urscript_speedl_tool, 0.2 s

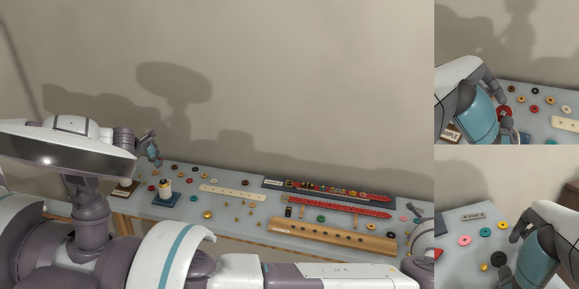R 655 1093 951, -16 90 41, 92 -1 38, 29, tips 24 24 133, 25 92 136, 9 54 93. L -291 910 1232, 41 91 8, 23 -1 -97, 13, tips 24 -34 134, 26 -79 136, 9 -55 79. Camera 1934, -4 57 82, 100 7 0

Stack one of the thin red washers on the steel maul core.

speedl(in_tool([0.000, 0.000, 0.000, 0.00, 0.00, 0.00]), a=5) # right
rq_move(193) # right
set_thumb([0.000, 0.000, 0.000]) # right
set_index([0.000, 0.000, 0.000]) # right
set_middle([0.000, 0.000, 0.000]) # right
speedl(in_tool([-0.039, -0.002, 0.087, 0.00, 0.00, 0.00]), a=5) # left
rq_move(255) # left
set_thumb([0.000, 0.000, 0.000]) # left
set_index([0.000, 0.000, 0.000]) # left
set_middle([0.000, 0.000, 0.000]) # left
